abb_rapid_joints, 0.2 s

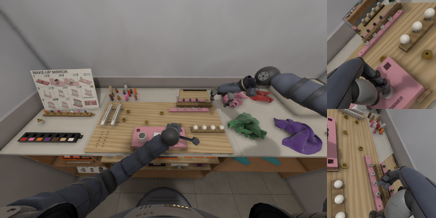R joints 88 67 -91 94 106 -54 -28, 556 -305 1036, 1 0 -100, 64 77 1, 54, tips 15 13 124, 23 82 126, 6 81 125, -10 41 66, -21 39 59. L joints 21 3 -56 109 -5 -90 42, 430 -70 879, 2 -2 -100, -97 26 -2, 0, tips 15 -45 123, 23 -46 124, 5 -46 122, -10 -40 61, -21 -40 55. Torso joints 745. Base. Head 0 48. Camera 125 1 1456, 67 0 -74, 0 -100 0
T_ROB_R: MoveAbsJ [88.2,66.9,-90.6,94.2,105.9,-53.9,-28.4], vmax, fine, tool0;
T_ROB_R: g_MoveTo 53.9;
T_ROB_R: Set_thumb [14.9,12.6,124.2];
T_ROB_R: Set_index [23.4,81.6,125.6];
T_ROB_R: Set_middle [6.3,81.3,125.3];
T_ROB_R: Set_ring [-9.5,40.6,65.9];
T_ROB_R: Set_little [-21.2,38.7,59.3];
T_ROB_L: MoveAbsJ [21.4,3.1,-55.7,109.5,-5.3,-89.8,42.4], vmax, fine, tool0;
T_ROB_L: g_MoveTo 0.0;
T_ROB_L: Set_thumb [14.8,-45.1,122.6];
T_ROB_L: Set_index [22.9,-46.3,124.0];
T_ROB_L: Set_middle [5.5,-45.6,122.3];
T_ROB_L: Set_ring [-9.7,-40.2,61.1];
T_ROB_L: Set_little [-20.8,-39.8,55.0];
Set_torso [745.4];
Set_base [0.0,0.0,0.0];
Set_head [0.1,48.0];

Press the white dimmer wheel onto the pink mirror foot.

T_ROB_R: MoveAbsJ [88.2,66.4,-90.6,93.4,106.3,-54.2,-28.8], vmax, fine, tool0;
T_ROB_R: g_MoveTo 53.7;
T_ROB_R: Set_thumb [15.0,12.6,124.2];
T_ROB_R: Set_middle [6.3,81.7,125.3];
T_ROB_R: Set_ring [-9.6,40.7,66.0];
T_ROB_R: Set_little [-21.0,38.6,59.2];
T_ROB_L: MoveAbsJ [20.9,3.4,-56.0,107.7,-5.3,-88.8,42.5], vmax, fine, tool0;
T_ROB_L: Set_thumb [18.9,-73.0,107.6];
T_ROB_L: Set_index [19.1,-35.3,118.0];
T_ROB_L: Set_middle [4.5,-35.7,116.4];
T_ROB_L: Set_ring [-9.8,-41.2,59.1];
T_ROB_L: Set_little [-20.8,-40.8,53.0];
Set_torso [744.1];
